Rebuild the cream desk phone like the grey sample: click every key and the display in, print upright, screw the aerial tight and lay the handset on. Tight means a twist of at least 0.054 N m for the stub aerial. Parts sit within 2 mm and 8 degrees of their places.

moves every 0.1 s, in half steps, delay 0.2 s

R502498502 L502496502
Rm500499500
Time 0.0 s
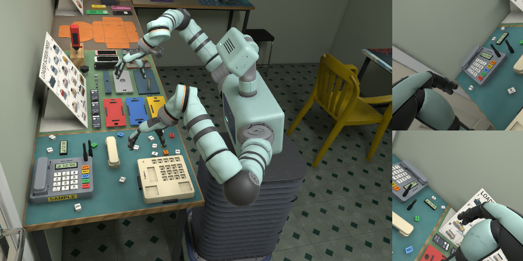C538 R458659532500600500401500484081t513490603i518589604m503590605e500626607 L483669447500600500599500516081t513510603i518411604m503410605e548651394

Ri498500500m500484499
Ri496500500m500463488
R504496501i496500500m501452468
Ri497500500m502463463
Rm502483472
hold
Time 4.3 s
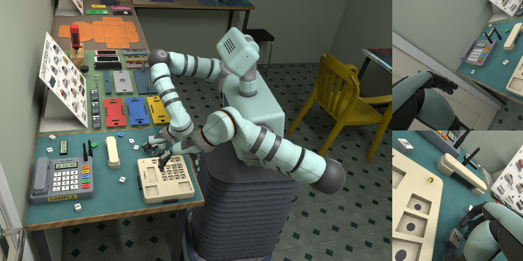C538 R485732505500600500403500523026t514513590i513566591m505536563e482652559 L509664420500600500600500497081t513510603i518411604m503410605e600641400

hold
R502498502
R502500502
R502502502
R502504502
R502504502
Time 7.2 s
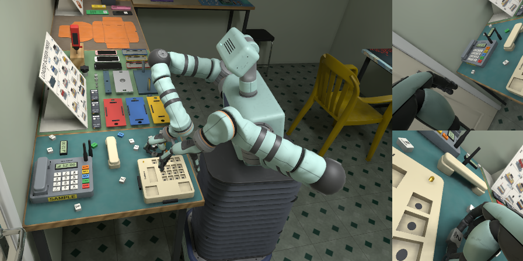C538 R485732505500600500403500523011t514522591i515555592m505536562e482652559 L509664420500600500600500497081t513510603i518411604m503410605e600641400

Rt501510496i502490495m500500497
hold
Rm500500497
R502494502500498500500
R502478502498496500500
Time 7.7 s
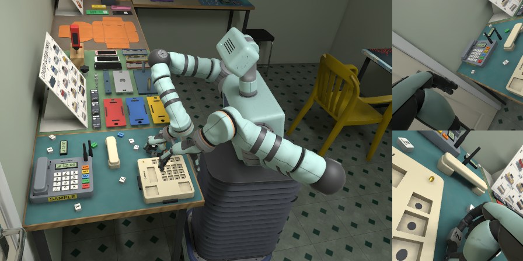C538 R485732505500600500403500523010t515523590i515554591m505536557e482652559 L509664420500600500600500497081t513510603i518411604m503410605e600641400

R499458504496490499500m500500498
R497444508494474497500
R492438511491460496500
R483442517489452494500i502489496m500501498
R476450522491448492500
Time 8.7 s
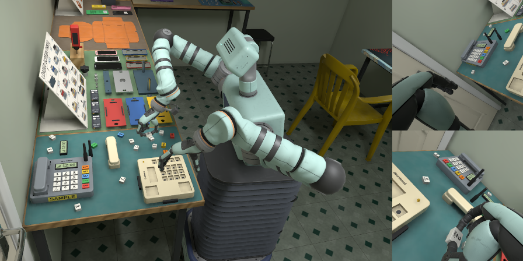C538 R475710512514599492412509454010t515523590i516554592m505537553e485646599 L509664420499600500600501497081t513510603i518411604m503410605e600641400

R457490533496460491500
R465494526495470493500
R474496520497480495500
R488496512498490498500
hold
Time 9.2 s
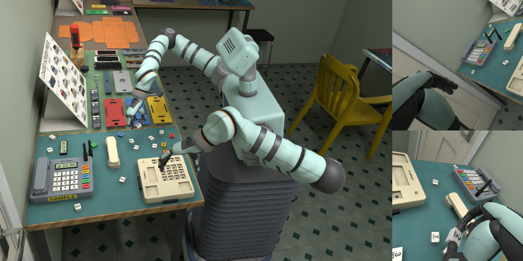C538 R465708520525597494433513427010t515523590i516554592m505537553e488651611 L509664420500600500600500497081t513510603i518411604m503410605e600641400

R502498502
hold
hold
B500498505
B499494513
B498490523
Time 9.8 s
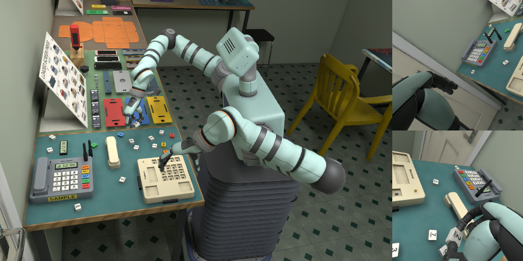C538 R464708520525597494434513426010t514523591i516554592m505537553e488651611 L509664420500600500600500497081t513510603i518411604m503410605e601641400

B498486532
B498482540
B497479548
B496475555
B496472562
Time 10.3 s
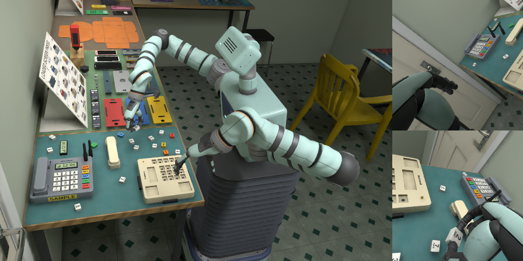C538 R465708512526597498444513418010t514523591i516554592m505537553e477651605 L523664419500600500599500511081t513510603i518411604m503410605e617641412

B497470567
B497469571
B496467575
B496465578
Rt502509496i501490494 B496465579
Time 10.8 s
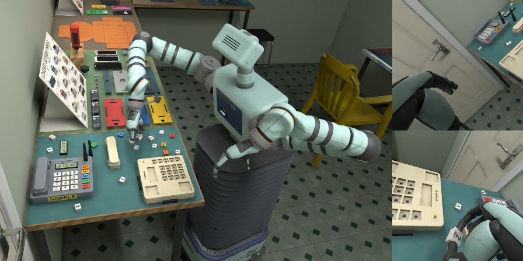C538 R470708499525597504465513407010t514523591i516554592m505537553e461651594 L548664422500600500594501533081t513510603i518411604m503410605e638641433

B496465579
B497465578
B497466576
B496468572
B496470567
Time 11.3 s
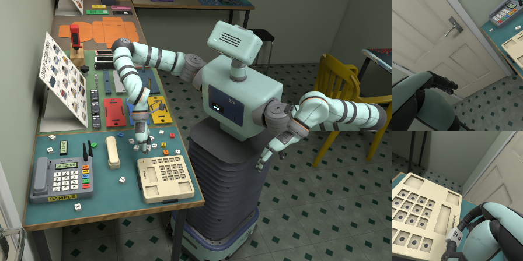C538 R481708484523597511495513401010t516523591i515554592m505537553e444651572 L578664435500600500580501560081t513510603i518411604m503410605e661641472

R502496503 B497473562
B497476556
B497479549
B498482541
B498485532
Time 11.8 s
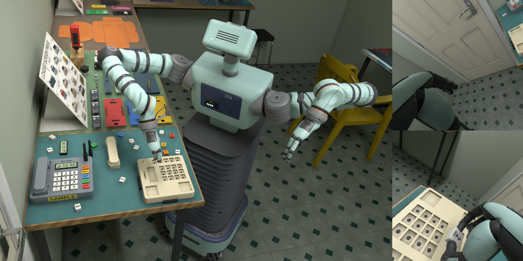C538 R492708475520597516519513403010t516523591i515554592m505537553e434651551 L598664450500600499563501578081t513510603i518411604m503410605e670641509

B498489523
B499494514
hold
hold
hold
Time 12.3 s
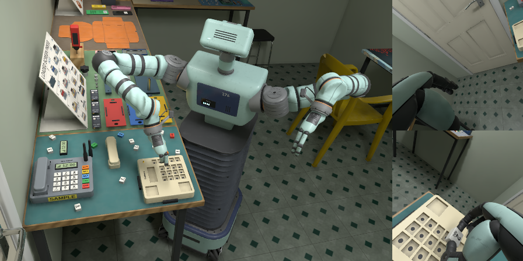C538 R496708473518597518528513405010t516523591i515554592m505537553e432651541 L605663458500600499555501583081t513510603i518411604m503410605e671641525

hold
hold
R496510506
R494528507
R496542506500502500500
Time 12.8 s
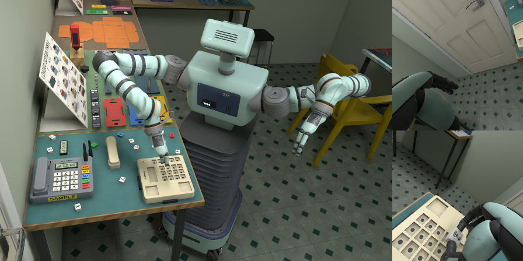C538 R497708472518597518528513405010t516523591i515554592m505537553e432651540 L605664458500600499555500583081t513510603i518411604m503410605e671641525

R499548503
R499540503
R499526503
R499512503
R499504503
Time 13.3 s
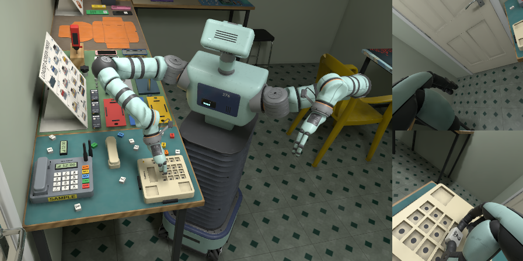C538 R496720473518597518527513405010t516523591i515554592m505537553e431657539 L605664458500600500555500583081t513510603i518411604m503410605e671641525

hold
hold
R501498502
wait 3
R499502503
R498508501499498503500t499510496
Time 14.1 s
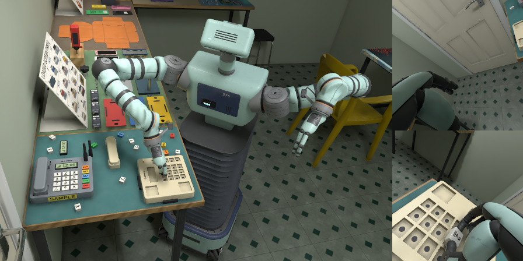C538 R496721473518597518527513405010t516523591i515554592m505537553e431658539 L605664458500600500555500583081t513510603i518411604m503410605e671641525

R498508501
R499506503500500500500
R497502499
R498500494498500501500
R499500498493498509500
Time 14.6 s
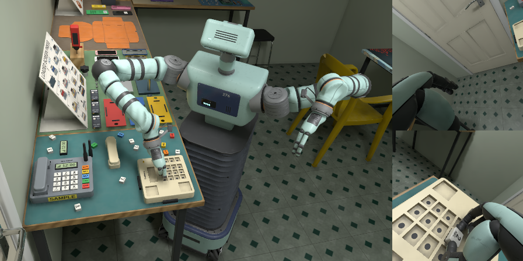C538 R496724473517597518527513405010t515523591i515554592m505537553e431659539 L605664458500600500555500583081t513510603i518411604m503410605e671641525

R499500503488498518500
R501502502485498523500
R501500504485498521500
R499498503490498513500
hold
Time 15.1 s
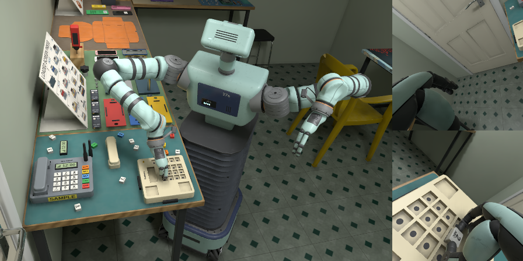C538 R496724472503600509528508404010t515523591i515554591m505537553e433657537 L605664458500600500555500583081t513510603i518411604m503410605e671641525

hold
Rt500508497i501492497
Rt500503499i500497499
Rt500499500i500501500
Rt500498500
Rt500498500i500502500
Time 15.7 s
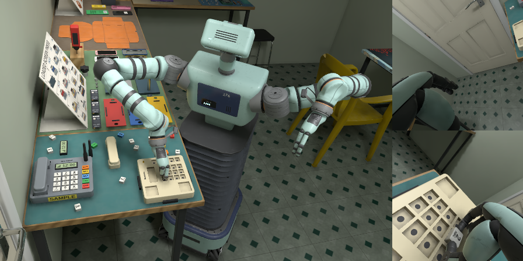C538 R495724472500600506528506404010t515523591i515554592m505537553e433656536 L605664458500600500555500583081t513510603i518411604m503410605e671641525

Rt500497500i500503500
Rt499497500
hold
R501496504t499500500i499502500m500499504
R501488504496502500500m500500505
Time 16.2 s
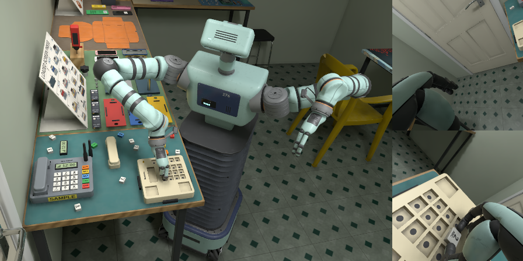C538 R495724472500600506528506404016t515519591i515557592m505537553e433656536 L605664458500600500555500583081t513510603i518411604m503410605e671641525

R500480504492502501500t500503500i500497500m500499509
R500482504492502501500t500509499i501491500
R502488506494502500500t500508500i500495500
R501494504496502500500t500504499i500498499m500500501
Rt500498500i500498500
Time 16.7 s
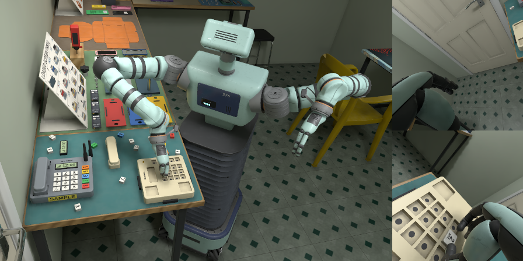C538 R496721472500600501527501404009t515523591i515554592m505536562e433655538 L605664458500600500555500583081t513510603i518411604m503410605e671641525

R499500503t500502500i501495500
R500504504t500501500
R500508504t500503500i500497500
R501512502t500503500
R501514502t500503500
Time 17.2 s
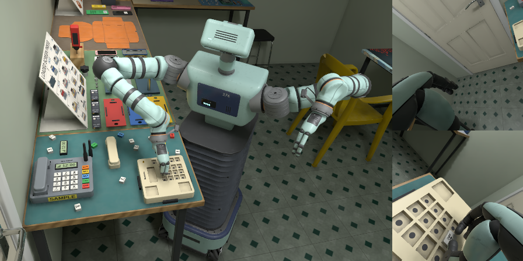C538 R496722472500600500526500403004t515526591i516549592m505536562e433656538 L605664458500600500555500583081t513510603i518411604m503410605e671641525

R499514503t500499500i500499500
R499514503t501503498i501496498m500500499
Rt501506497i501492497m500500497
Rt501508496i501491496
Rt501507498i501493498m500500497
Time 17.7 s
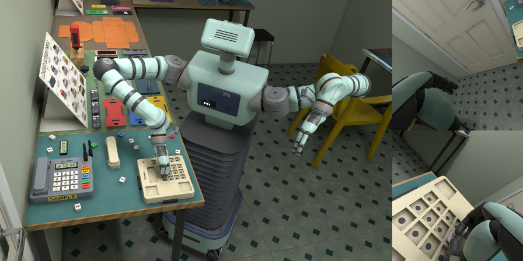C538 R496724472500600499526499403000t514529589i516547590m505536561e433657537 L605664458500600499555501583081t513510603i518411604m503410605e671641525

R497504503i501497499
R497486503500502500500t500500501i499502502m500500499
R489464500500508500500t499493503i498510503m500500502
R463446482500522500500t499487503i498516503m500500504
R435444465500536500500t499487503i498514502m500500502
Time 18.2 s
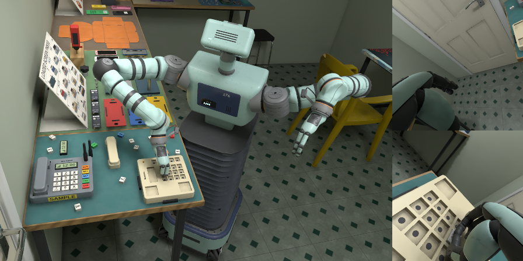C538 R495722472500600500525500403000t515533588i517543589m506536558e432656538 L605664457500600500555500583081t513510603i518411604m503410605e671641525

R412460450500548500500m500500502
R398482441500558500500t500496500
R394496438500564500500m500501502
R395502440499564503500
R396504442499564503500
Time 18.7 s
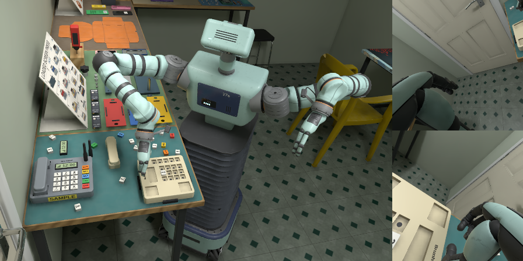C538 R477713461501600500488500401015t514520591i514559591m506536561e432652540 L605664458500600499555501583081t513510603i518411604m503410605e671641525

R398506443499566503500
R396506442499564503500
R395506440499560503500
R404506445499550503500
R418504455497540503500
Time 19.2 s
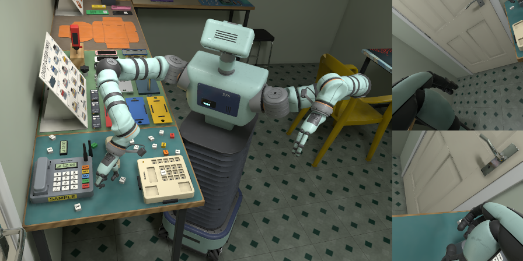C538 R448715444501600501433501426016t514519590i514559591m506537563e438655531 L605664458500600499555501583081t513510603i518411604m503410605e671641525

R438502466497528503500
R460502479497516503500
R479500491
R496498500499502503500
hold
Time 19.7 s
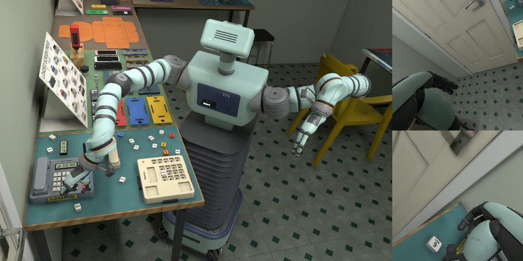C538 R428716432501600500412501452016t514519590i514559591m506537563e449662519 L605664458500600499555500583081t513510603i518411604m503410605e671641525

hold
R499498503
hold
R501506504
R504520505
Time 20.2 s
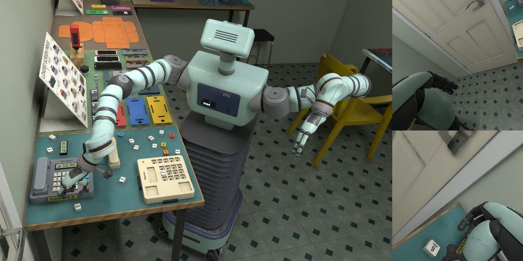C538 R427716431500600500412500453016t514519590i514559591m505537563e450662518 L605664458500600500555500583081t513510603i518411604m503410605e671641525

R503538503
R503554503
R501554504
R500542504
R499522503
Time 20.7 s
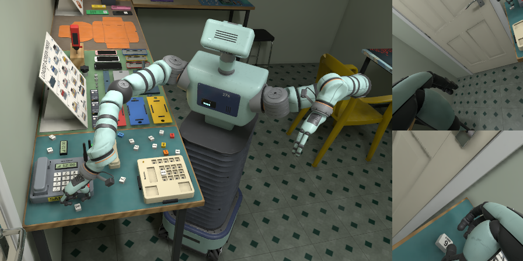C538 R428727431500600500412500453016t514519590i514559591m506537563e450667517 L605664458500600500555500583081t513510603i518411604m503410605e671641525

R500508504
hold
hold
Rt500505500i500495500
hold
hold
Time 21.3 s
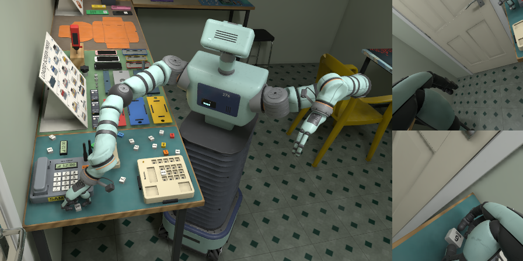C538 R428732432500600500412500453016t514519590i514559591m506537563e451671517 L605664458500600499555500583081t513510603i518411604m503410605e671641525

Ri500495500
Rt500502500i500495500
hold
Rt500500499i500499499m500500499
Rt501504498i501496497m500500498
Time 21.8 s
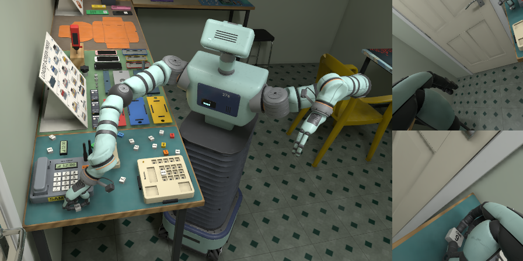C538 R428732432500600500412500453008t514524591i515552592m506537563e451671517 L605664458500600500555500583081t513510603i518411604m503410605e671641525

Rt501508496i502492495m500500497
hold
Rt501509496i502490496m500500497
hold
Rm500500497
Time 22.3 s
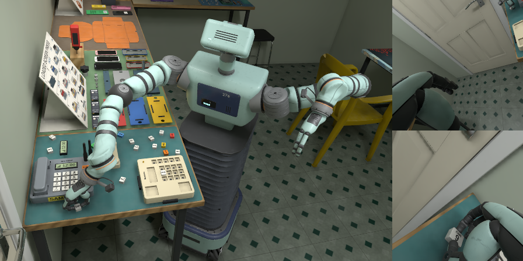C538 R428732432500600500412500453007t515525590i516551591m506537560e451671517 L605664458500600500555500583081t513510603i518411604m503410605e671641525

Rt501509496
hold
Rm500500498
hold
R501498504
Rm500500498
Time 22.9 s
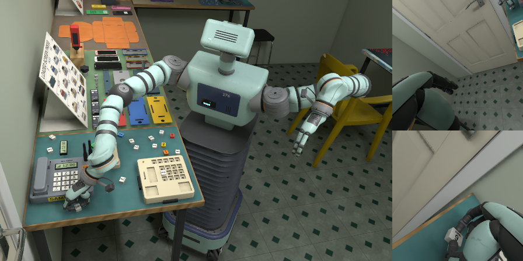C538 R428732432500600500412500453006t515525590i516551592m506537556e451671517 L605664458500600500555500583081t513510603i518411604m503410605e671641525

hold
hold
R501480504499504498500
R502460506499512498500
R511446513499528498500
R522440519499544498500
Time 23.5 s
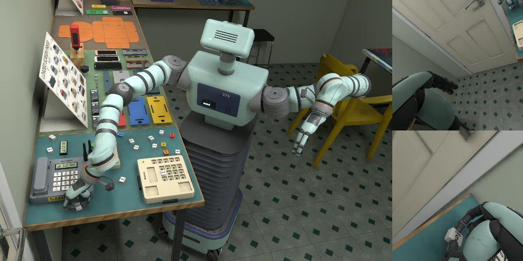C538 R428729432500600500411500455006t515525590i516551592m506537554e451670517 L605664458500600500555500583081t513510603i518411604m503410605e671641525

R534446527499554496500
R543456533497558497500
R546468536497558497500
R546476536499560496500
R544482536499560498500
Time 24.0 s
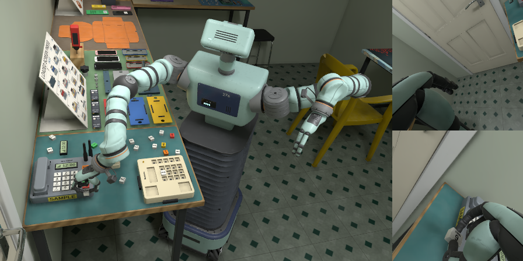C538 R438715438502600495400502504006t515525590i516551592m506537554e457658514 L605664458500600500555500583081t513510603i518411604m503410605e671641525

R543486535497558499500
R543488535497560499500
R543490535497560499500
R543494533497558499500
R541494533497560499500
